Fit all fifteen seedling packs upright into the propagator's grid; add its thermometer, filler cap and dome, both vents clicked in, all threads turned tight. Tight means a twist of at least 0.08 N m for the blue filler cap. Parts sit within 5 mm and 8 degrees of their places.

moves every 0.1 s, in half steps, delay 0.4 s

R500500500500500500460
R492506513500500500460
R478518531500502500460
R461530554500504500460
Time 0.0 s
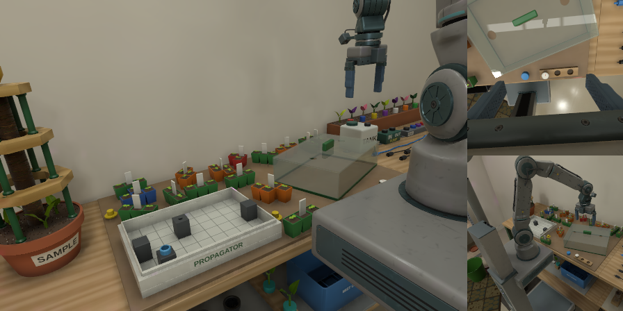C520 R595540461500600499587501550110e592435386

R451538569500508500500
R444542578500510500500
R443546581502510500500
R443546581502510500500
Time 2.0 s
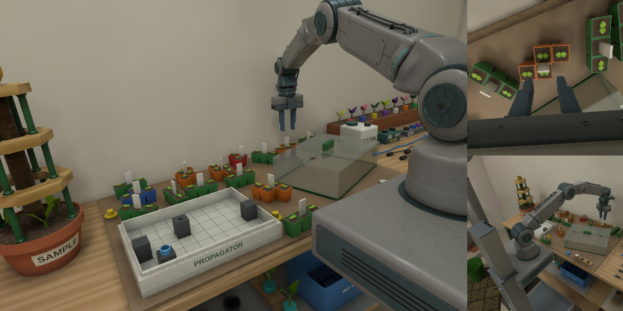C520 R551580524500600499597500525031e568490443

hold
R498524502502502500497
R499546504
R498556502500502500500
R500544502500502500497
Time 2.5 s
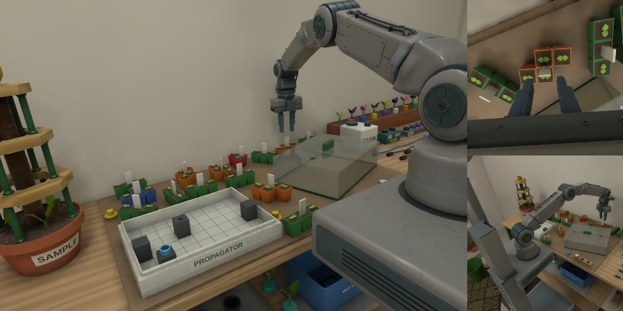C520 R550581524500600500597500525031e568492443

R500528500
R500516500500500500497
hold
R500502498500500500497
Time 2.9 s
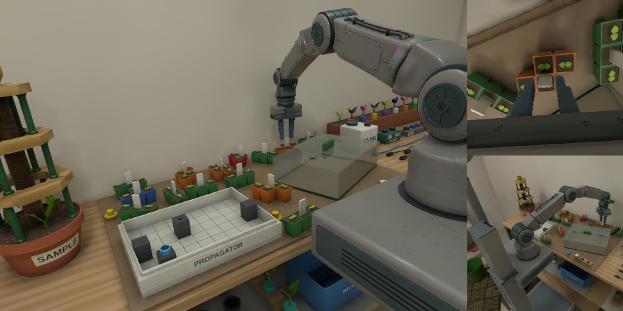C520 R550590525500600500597500523025e567496445

hold
R500500500500500500497
hold
hold
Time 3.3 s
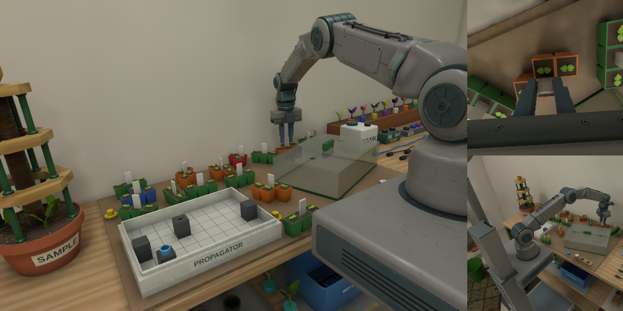C520 R550593525500600500597500523020e567498445

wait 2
R499470496
R495440491
R484414470
R470416444500498500497
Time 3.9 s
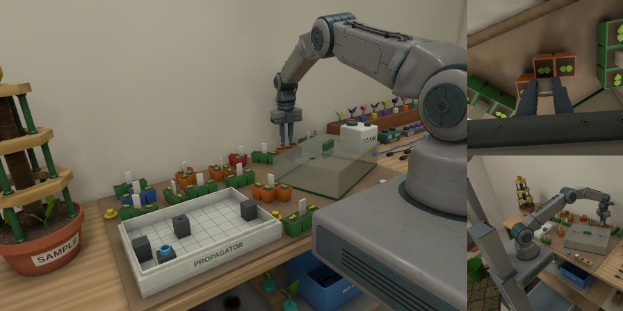C520 R550593525500600500597500523019e567498445

R457432421500496500500
R451454406500496500500
R445476397498496500500
R443488395498496500500
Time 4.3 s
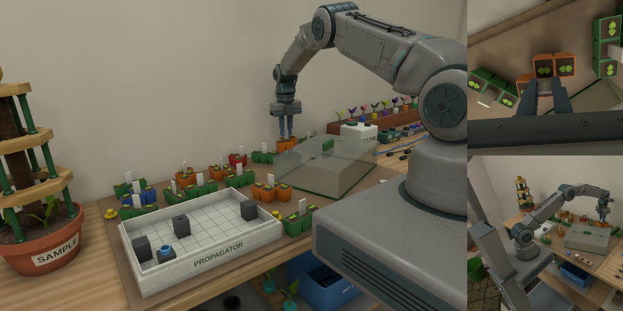C520 R549583522500600500597500523018e567490442

R443496395500494500500
R443498395500494500500
R443498395498494500500
R443500395498492500500
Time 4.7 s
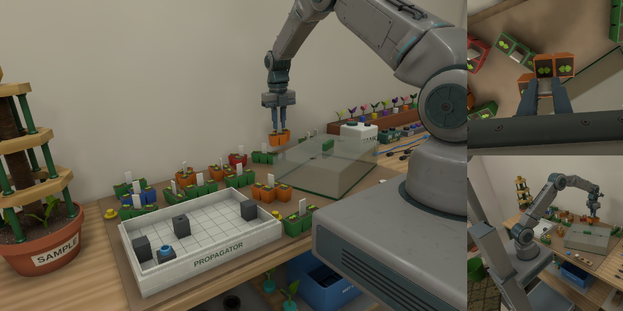C520 R539573504500600501597500526018e562472430

R443500395500492500500
R443500395500492500500
R443498395500494500500
R443500395498494500500
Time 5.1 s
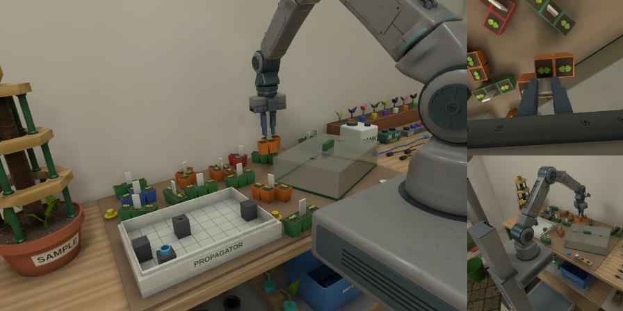C520 R527572483500600501595500530017e557461418

R441498395498492500500
R443500395498492500500
R441498395500492500500
R443500395500492500500
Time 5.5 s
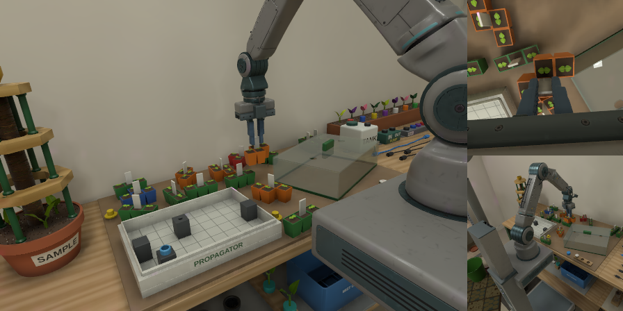C520 R515572461500600501594499535017e553455406

R441498395500492500500
R443500395498494502500
R443500395498494502500
R443498395500494500500
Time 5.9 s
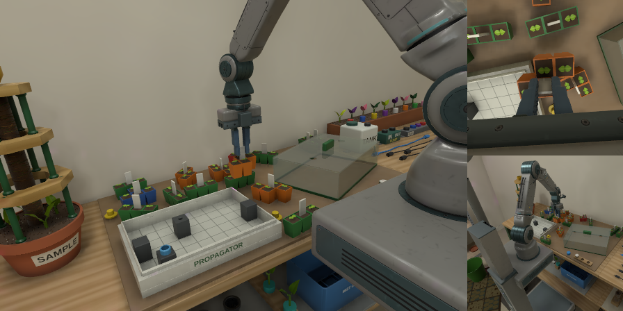C520 R503572440500600500592500540017e548451396

R441500395500494500500
R441502393500494500500
R443504395498494500500
R446508400
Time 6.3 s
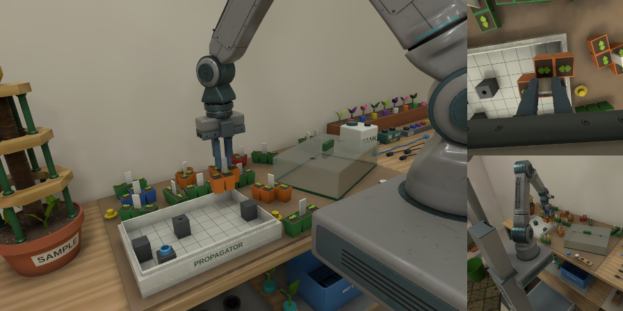C520 R493572421500600500590500544017e544449386

R457516419500498500500
R468520444500498500500
R484514472
R495506491
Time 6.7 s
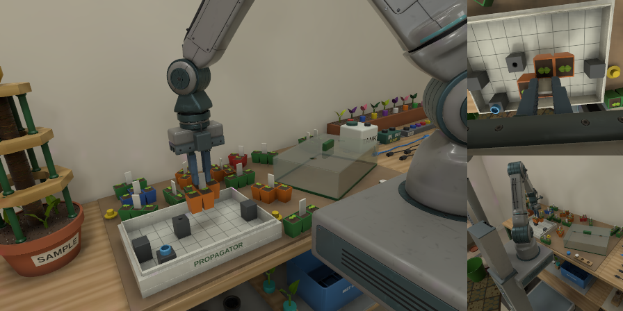C520 R480572397500600500588500548017e538450376

hold
hold
R504504497
R507512493
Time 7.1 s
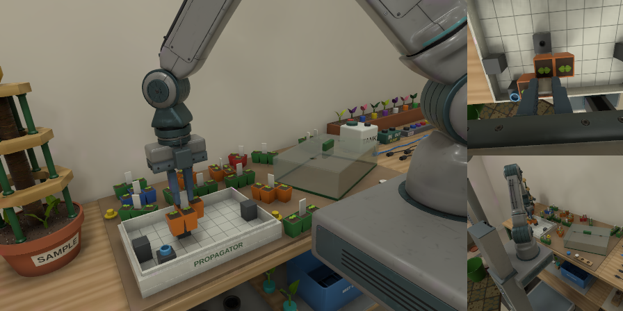C520 R473576384501600500587499549017e533453371

R505526493
R501536496
R500542500
R500542500
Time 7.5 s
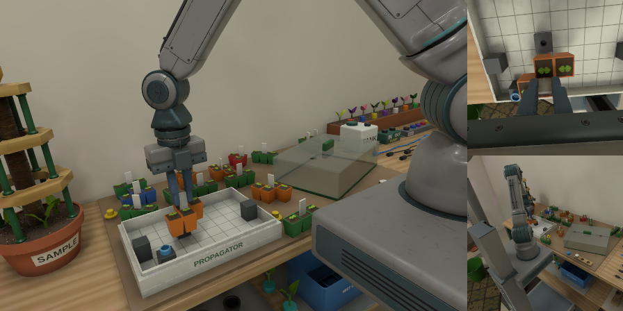C520 R473576384500600500587500549017e533453371

R502536502
R500524502
R502512500
R500502500
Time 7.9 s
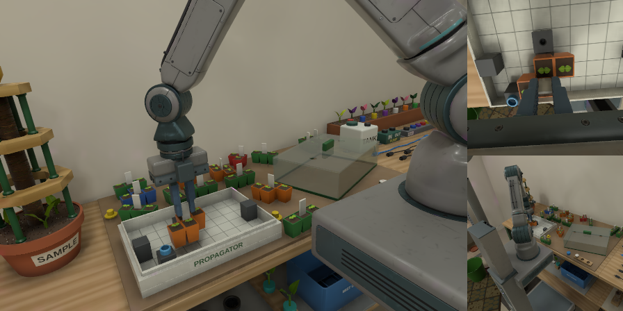C520 R473583383500600500587500549017e529456371

hold
hold
hold
R500500500500500500514
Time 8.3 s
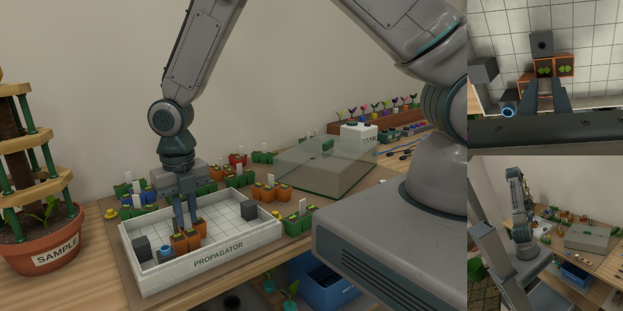C520 R474588383500600500587500549017e526459372

hold
hold
hold
R502494500
R502468500
